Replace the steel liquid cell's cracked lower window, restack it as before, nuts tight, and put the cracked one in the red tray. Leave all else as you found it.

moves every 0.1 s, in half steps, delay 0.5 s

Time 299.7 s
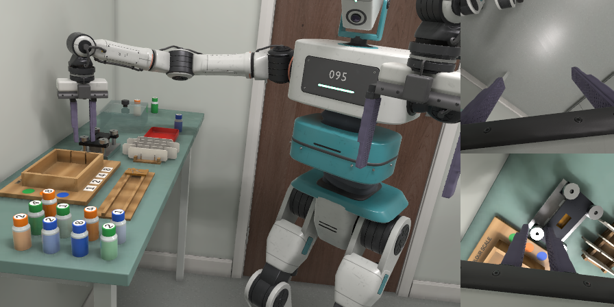C520 R404599532500600500585500552033e466545572 L574558401500600500574500432128e647493421

R500500500500384498500
R500500500498384500500
R498500500498384500500
R500500500500384500500
R500500500500384500500
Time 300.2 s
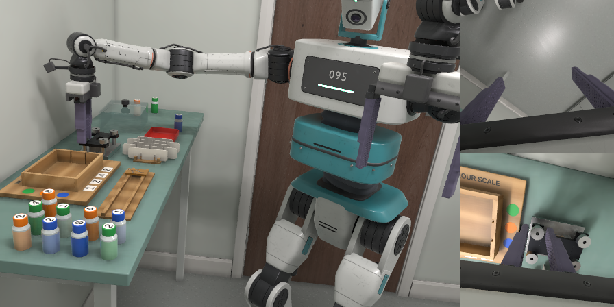C520 R404599532500600500489500599033e466544573 L574558401500600500574500432128e647493421

R500498500500382500500
R500500500500382500500
R500500500500384500500
R500500500500384498500
R500500500500384498500
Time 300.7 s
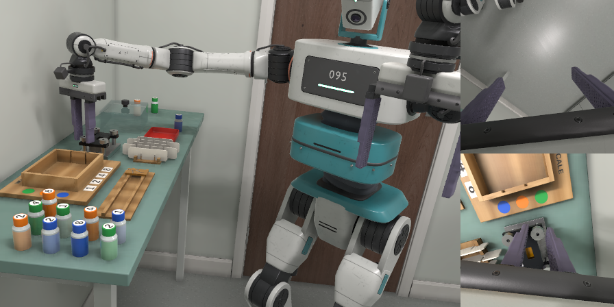C520 R404599532500600500406500534033e466543573 L574558401500600500574500432128e647493421

R500500500500384500500
R500500502500386500500
R500500500500400500500
R500500500500422500467
R500500500500454500500
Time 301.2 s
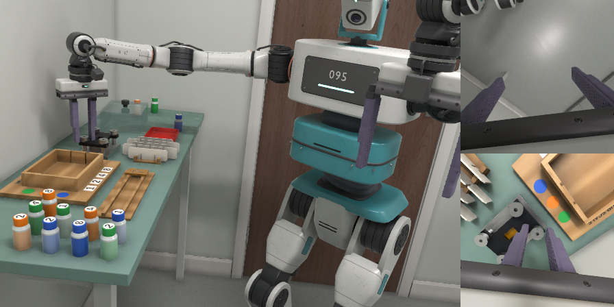C520 R404599532500600500429500430033e466542573 L574558401500600500574500432128e647493421

R500500500500482500500
R500500500
hold
hold
hold
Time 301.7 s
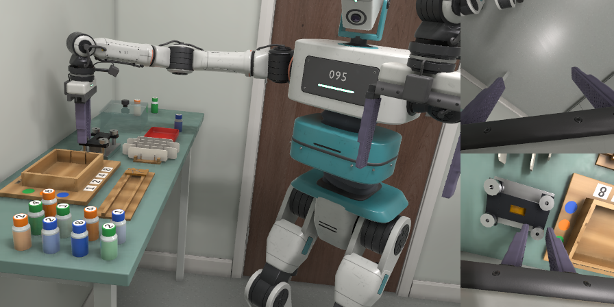C520 R404599532500600500511500401031e466541573 L574558401500600500574500432128e647493421

hold
R500500500500548500500
R500500500500598500500
R500500500500612500500
R500500500500612500500
R500500500500614500500
R500500500500614500500
R500500500500614500500
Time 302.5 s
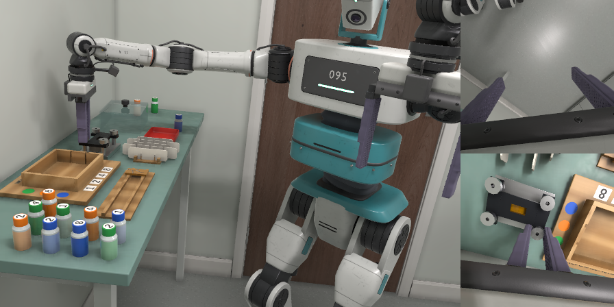C520 R403599532500600500500500400023e466541573 L574558401500600500574500432128e647493421

R500500500500614500500
R500500500500614500500
R500500500500614500500
R500500500500614500500
R500500500500612500500
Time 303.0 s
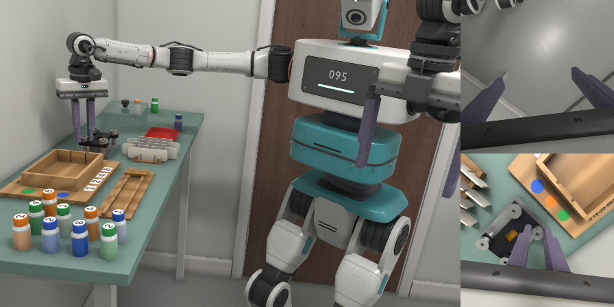C520 R403599532500600500411500454023e466542573 L574558401500600500574500432128e647493421

R500500500500612500500
R500500500500614500500
R500500500500614500500
R500500500502614500500
R500500500502614500500
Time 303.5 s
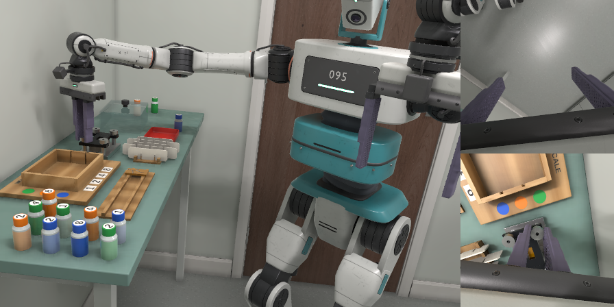C520 R403599532500600500418500558023e466543573 L574558401500600500574500432128e647493421

R500500500500614500500
R500500500500614500500
R500500500500614500500
R500500500500612500500
R500500500500612500500
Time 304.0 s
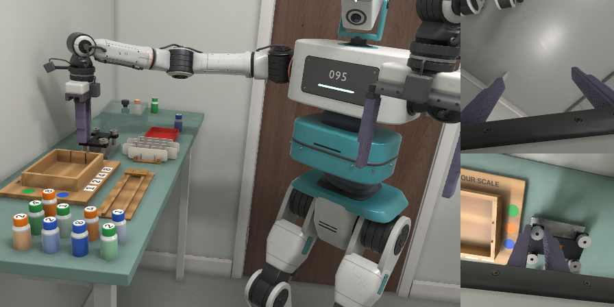C520 R403599532500600500513500599023e466544573 L574558402500600500574500432128e647493421

R500500500500614500500
R500500500500606500510
R500500500500566500500
hold
hold
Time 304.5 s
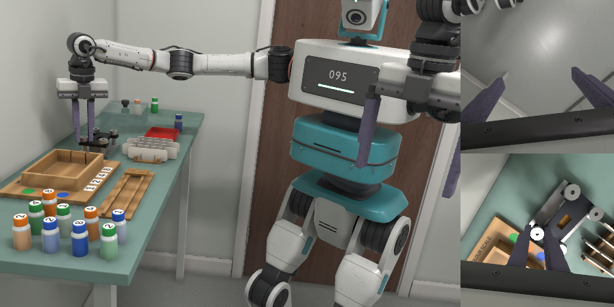C520 R403599532500600500590500544023e466545572 L574558401500600500574500432128e647493421

R500500500500492500500
R500500500500450500500
R500500500500406500500
R500500500500388500500
R500500500500384500500
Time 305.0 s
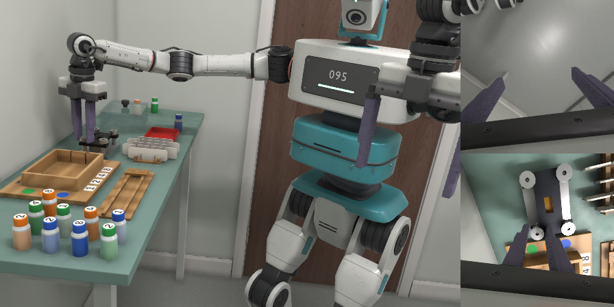C520 R403599532500600500593500463031e466546572 L574558401500600500574500432128e647493421

R500500500500382500500
R500500500500382500500
R500500500500384500500
R500500500500384500500
R500500500500384500500
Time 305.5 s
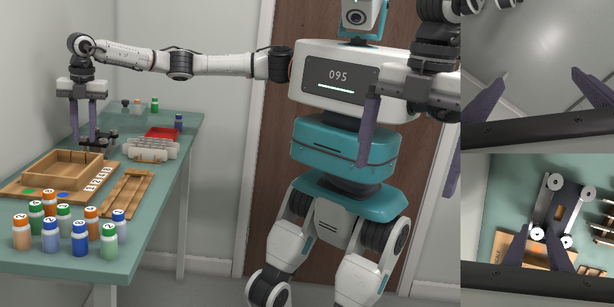C520 R404599532500600500598500521033e466545572 L574558401500600500574500432128e647493421

R500498500500384500500
R500498500500384500500
R500500500500384500500
R500502500500384500500
R500500500500382498500
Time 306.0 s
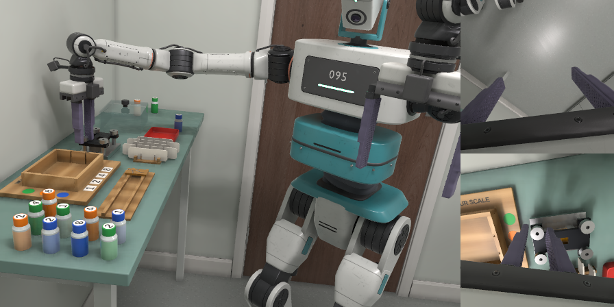C520 R404599532500600500523500597033e466544573 L574558401500600500574500432128e647493421

R500500500500382498500
R500500500498384500500
R498500500498384500500
R500500500500384500500
R500500500500384500500
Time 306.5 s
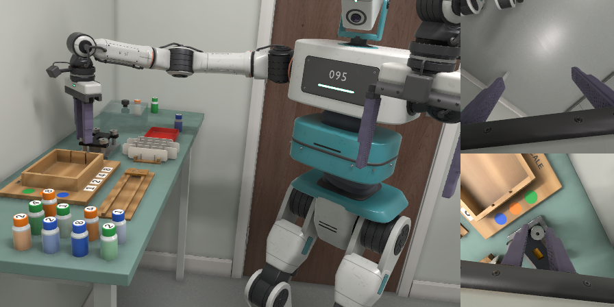C520 R404599532500600500423500563033e466543573 L574558401500600500574500432128e647493421

R500500502500384500500
R500500500500384500500
R500500500500386500500
R500500500500400500500
R500500500500422500467
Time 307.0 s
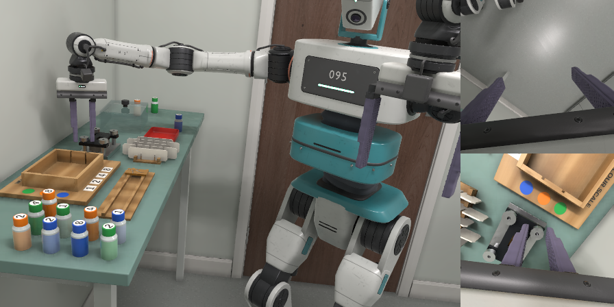C520 R403599532500600500409500458033e466542573 L574558402500600500574500432128e647493421

R500500498500454500500
R500500498500482500500
hold
hold
hold
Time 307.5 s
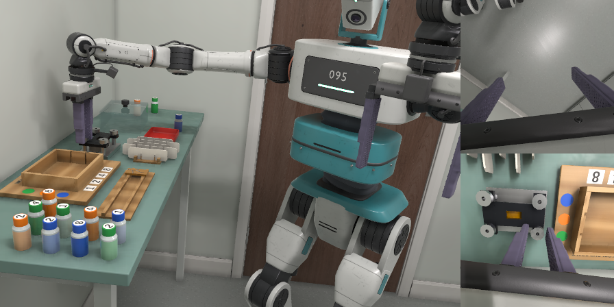C520 R403599532500600500493500400033e466541574 L574558401500600500574500432128e647493421

hold
R500500500500546500500
R500500500500594500500
R500500500500608500500
R500500500500610500500
R500500500500610500500
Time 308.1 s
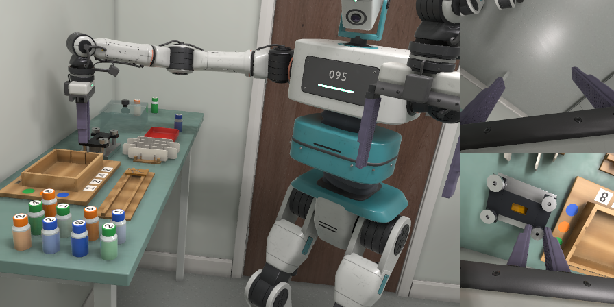C520 R403599532500600500514500401023e466541574 L574558401500600500574500432128e647493421

R500500500500610500500
R500500500500610500500
R500500500500610500500
R500500500500610500500
R500500500500610500500
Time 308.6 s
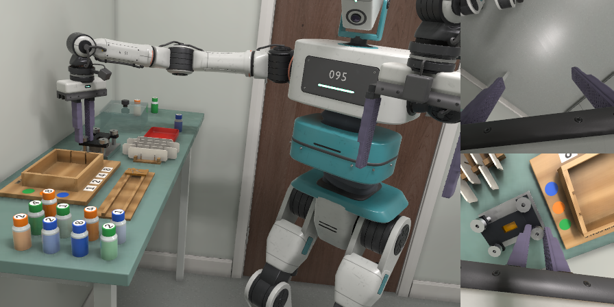C520 R403599532500600500433500426023e466542573 L574558401500600500574500432128e647493421

R500500500500610500500
R500500500500610500500
R500500500500610500500
R500500500500610500500
R500500500500610500500
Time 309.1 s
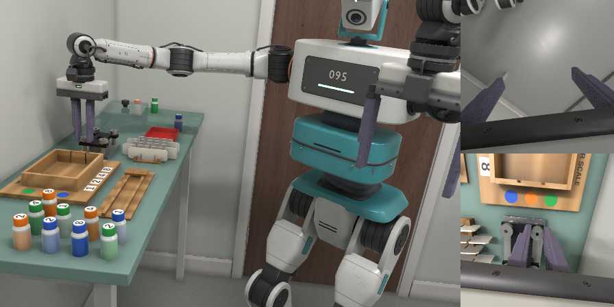C520 R403599532500600500402500522023e466543573 L574558401500600500574500432128e647493421

R500500500500610500500
R500500500500610500500
R500500500500610500500
R500500500500610500500
R500500500500606500500
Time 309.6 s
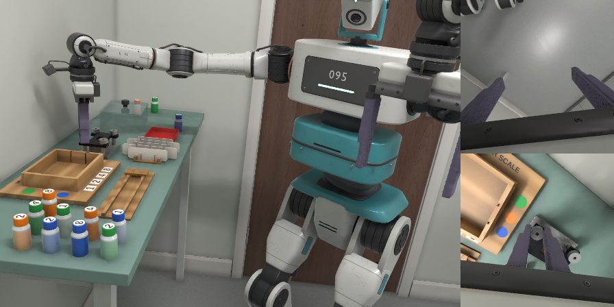C520 R403599532500600500461500592023e466544573 L574558401500600500574500432128e647493421

R500500500500592500500
R500500500500574500500
R500500500500556500500
R500500500500542500500
R500500500500528500500
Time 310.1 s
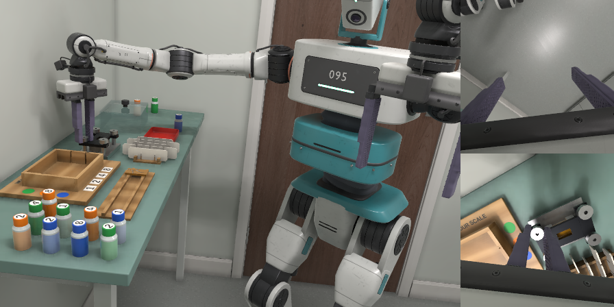C520 R403599532500600500569500573023e466545573 L574558401500600500574500432128e647493421

R500500500500516500500
hold
hold
R500500500500504500511
hold
